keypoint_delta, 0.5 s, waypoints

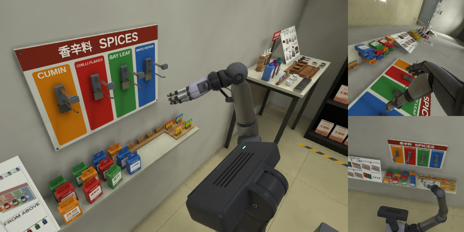R 43 368 637, -62 54 57, -67 1 -74, 81, tips 13 -11 103, 18 89 104, 4 90 105, -11 90 102. Base. Camera 1522, 3 58 81, 100 -4 0

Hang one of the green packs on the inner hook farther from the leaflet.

R415665436470486494487484480t500503501i499497501m500496500r500497500 B500500500
